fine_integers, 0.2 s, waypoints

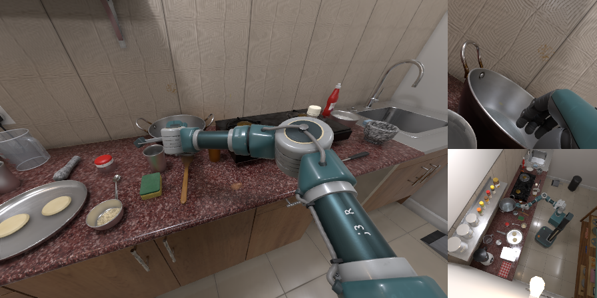R 679 232 961, 50 18 -85, 81 25 53, 40, tips 15 20 124, 21 75 126, 4 75 125, -12 75 121, -28 77 110. Base. Head 2 35. Camera 142 3 1294, 82 3 -58, 4 -100 0
67945,23218,96055,16238,22195,6580,4004,1503,1958,12424,2069,7466,12569,373,7459,12537,-1231,7455,12137,-2795,7668,10954,0,0,0,400,6110

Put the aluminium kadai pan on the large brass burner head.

68839,23527,93809,16243,22190,6595,4027,1513,1936,12426,2066,7470,12567,408,7454,12534,-1228,7460,12133,-2790,7685,10953,-7,-2,0,390,6110
